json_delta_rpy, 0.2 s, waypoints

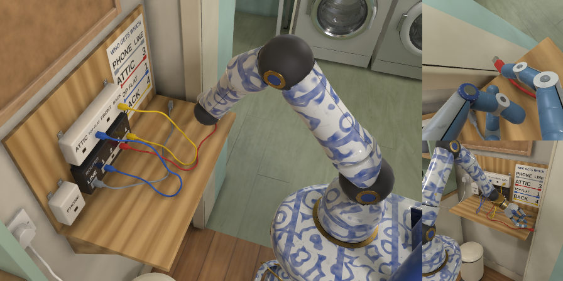R 507 -283 56, 21 -80 -57, -15 55 -82, 31, tips 0 28 102, 18 10 147, -18 11 146. Base. Camera 223 568 827, 22 -65 -73, -95 -33 0

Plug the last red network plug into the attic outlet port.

{"arm": {"position": {"x": 0.7, "y": -5.2, "z": -8.8}, "rotation": {"roll": 0.0, "pitch": 0.0, "yaw": -0.1}, "thumb": {"thumb_x": 0.0, "thumb_y": -0.1, "thumb_z": -0.2}, "index": {"index_x": -0.1, "index_y": -0.1, "index_z": 0.0}, "middle": {"middle_x": 0.1, "middle_y": 0.0, "middle_z": 0.0}}}
